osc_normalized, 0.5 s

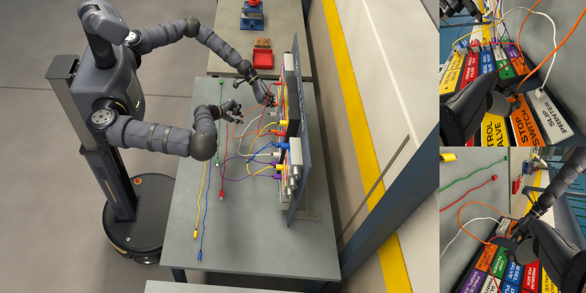R 535 56 184, 82 -7 -57, 9 100 0, 10, tips 15 29 124, 15 65 125, 7 43 74, -10 40 66, -21 39 60. L 700 187 144, 82 -8 -57, 10 99 0, 2, tips 19 -34 124, 17 -56 125, 7 -45 63, -11 -43 56, -22 -42 51. Base. Camera 434 -960 1260, 0 62 -78, 100 -1 0

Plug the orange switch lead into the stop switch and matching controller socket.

[0.000, 0.000, 0.000, 0.000, 0.000, 0.000, 0.80, 0.000, 0.000, 0.000, 0.000, 0.000, 0.000, 0.000, 0.000, 0.000, 0.000, 0.000, 0.000, 0.000, 0.000, 0.000, 0.018, 0.006, 0.008, 0.004, 0.047, -0.048, 1.00, 0.000, 0.000, 0.000, 0.000, 0.000, 0.000, 0.000, 0.000, 0.000, 0.000, 0.000, 0.000, 0.000, 0.000, 0.000, 0.000, 0.000, 0.000]
